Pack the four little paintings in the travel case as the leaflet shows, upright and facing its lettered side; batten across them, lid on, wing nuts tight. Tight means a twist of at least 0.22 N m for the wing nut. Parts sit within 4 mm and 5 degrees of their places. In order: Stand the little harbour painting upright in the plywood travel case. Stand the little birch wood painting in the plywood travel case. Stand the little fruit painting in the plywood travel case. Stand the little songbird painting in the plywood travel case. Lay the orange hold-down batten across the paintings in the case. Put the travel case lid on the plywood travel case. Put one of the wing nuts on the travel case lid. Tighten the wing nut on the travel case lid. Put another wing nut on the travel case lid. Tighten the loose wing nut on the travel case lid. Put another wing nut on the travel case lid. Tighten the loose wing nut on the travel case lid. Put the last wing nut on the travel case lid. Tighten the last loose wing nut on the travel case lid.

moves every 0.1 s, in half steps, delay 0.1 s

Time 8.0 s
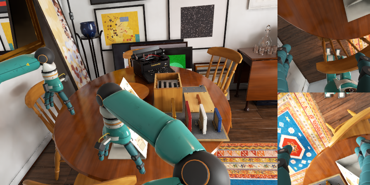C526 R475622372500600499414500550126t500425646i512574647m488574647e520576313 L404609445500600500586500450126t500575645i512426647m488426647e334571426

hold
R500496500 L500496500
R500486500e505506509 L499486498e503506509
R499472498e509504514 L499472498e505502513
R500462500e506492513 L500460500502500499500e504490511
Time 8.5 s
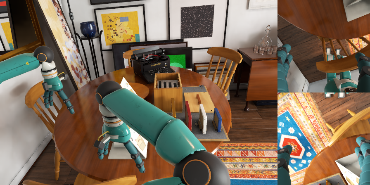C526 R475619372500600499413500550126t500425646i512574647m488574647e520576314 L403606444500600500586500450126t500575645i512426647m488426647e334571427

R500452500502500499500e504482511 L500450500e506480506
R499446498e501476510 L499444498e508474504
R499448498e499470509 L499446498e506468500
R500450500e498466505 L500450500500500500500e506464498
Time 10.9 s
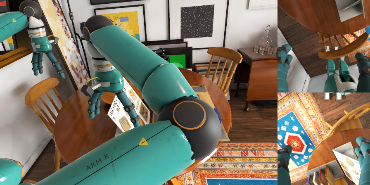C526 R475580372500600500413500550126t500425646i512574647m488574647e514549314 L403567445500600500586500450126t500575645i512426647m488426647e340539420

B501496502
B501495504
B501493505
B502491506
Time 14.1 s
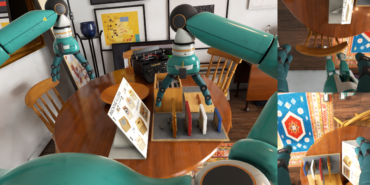C526 R527580388500600500401500514126t500425646i512574647m488574647e583549348 L434567429500600500599500485126t500575645i512426647m488426647e383539383

B509460527
B509460527
B509459527
B509459528
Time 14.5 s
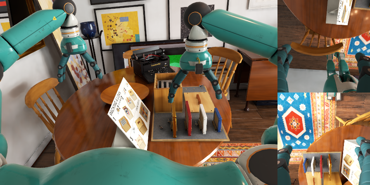C526 R537580394500600500400500506126t500425646i512574647m488574647e596549359 L441567428500600500600500493126t500575645i512426647m488426647e394539378

B509459528
B509458528
B509458527
B509459527
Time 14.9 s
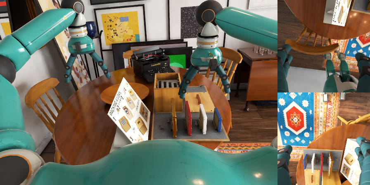C526 R547580401500600499400500498126t500425646i512574647m488574647e609549371 L448567427500600500600500502126t500575645i512426647m488426647e405539373

B509459527
B508459527
B509459527
B509460527
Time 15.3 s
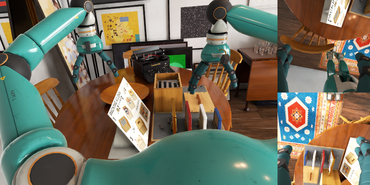C526 R556580409500600499401500490126t500425646i512574647m488574647e620549384 L456567426500600500600500510126t500575645i512426647m488426647e418539369

B509461527
B508461526
B508461526
B508462525
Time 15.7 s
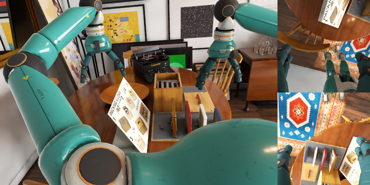C526 R565580417500600499402500482126t500425646i512574647m488574647e630549397 L463567426500600500598500518126t500575645i512426647m488426647e429539366

B508463525
B508463524
B508464524
B508465523
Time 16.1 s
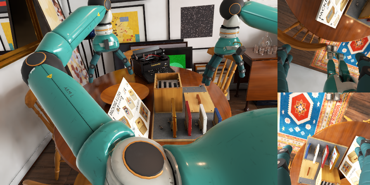C526 R572580425500600499403500474126t500425646i512574647m488574647e639549410 L469567427500600500597500525126t500575645i512426647m488426647e441539364

B507466523
B507467522
B507468522
B506469521
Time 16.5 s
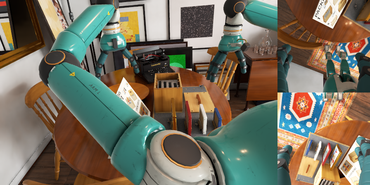C526 R578580433500600499405500468126t500425646i512574647m488574647e646549423 L476567428500600500595500532126t500575645i512426647m488426647e451539363

B506470520
B506471519
B506473518
B506474517
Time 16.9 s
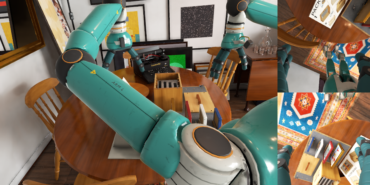C526 R582580441500600499407500462126t500425646i512574647m488574647e651549435 L481567429500600500593500537126t500575645i512426647m488426647e461539363

B505475517
B505476516
B504478515
B504479513
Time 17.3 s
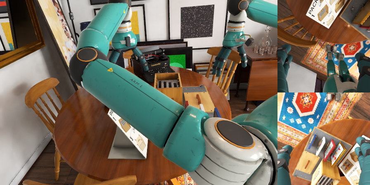C526 R586580447500600499409500458126t500425646i512574647m488574647e655549444 L485567430500600500591500542126t500575645i512426647m488426647e468539363

B504481513
B504482512
B503484511
B503485510
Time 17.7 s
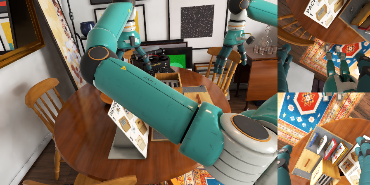C526 R588580452500600499411500454126t500425646i512574647m488574647e657549452 L488567431500600500589500545126t500575645i512426647m488426647e474539364

B503487509
B502488507
B502490506
B502492506
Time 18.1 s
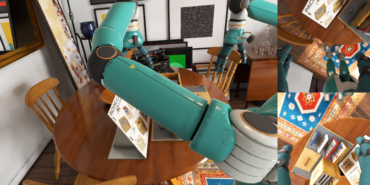C526 R590580455500600499412500452126t500425646i512574647m488574647e659549458 L490567432500600500588500547126t500575645i512426647m488426647e478539364

B501493505
B501495503
B501496502
hold
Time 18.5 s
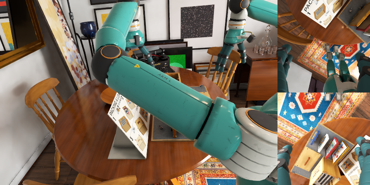C526 R591580457500600499413500451126t500425646i512574647m488574647e660549460 L492567432500600500587500548126t500575645i512426647m488426647e481539365

hold
B500499501
B500497502
B501495503
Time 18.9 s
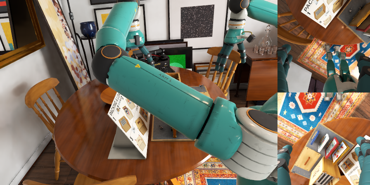C526 R591580457500600500413500451126t500425646i512574647m488574647e660549461 L491567432500600500587500549126t500575645i512426647m488426647e481539365

B501494504
B502492505
B502490506
B502489507
